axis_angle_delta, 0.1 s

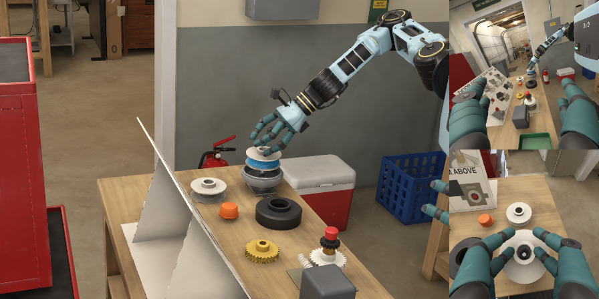R 464 -367 134, 72 -1 -70, -1 -100 1, 26, tips 19 -21 131, 19 21 131, -19 23 131, -19 -24 131. L 349 306 318, 20 -98 -7, -95 -17 -27, 112, tips 19 66 131, 19 -66 131, -19 -66 131, -19 66 131. Base. Camera 876 970 718, -21 -89 -40, -98 21 5

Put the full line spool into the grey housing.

right position: 0.0 0.0 -0.1; rotation: -0.15 0.99 0.09 0.1; gripper: 2.6; thumb: 0.0 0.0 0.0; index: 0.0 0.1 0.0; middle: 0.0 -2.1 -0.7; ring: 0.0 2.2 -0.7
left position: 0.0 0.0 0.0; rotation: -0.37 0.93 0.04 0.1
base: 0.0 0.0 0.0
